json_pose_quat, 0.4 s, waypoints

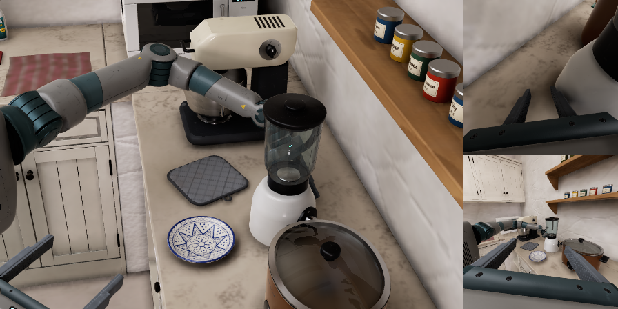R 538 -66 383, -13 99 -11, 98 11 -18, 128. L 586 699 30, 65 -14 -75, -5 -99 15, 53. Camera 1135 -561 1129, -44 69 -58, 83 55 2
{"right": {"position": [0.538, -0.066, 0.383], "rotation": [0.538, -0.541, -0.513, -0.394], "gripper": 0.128}, "left": {"position": [0.586, 0.699, 0.030], "rotation": [0.077, 0.934, 0.004, 0.348], "gripper": 0.053}}

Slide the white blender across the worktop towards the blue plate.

{"right": {"position": [0.537, -0.068, 0.383], "rotation": [0.539, -0.540, -0.512, -0.394]}, "left": {"position": [0.581, 0.660, 0.032], "rotation": [0.092, 0.934, 0.001, 0.346], "gripper": 0.056}}
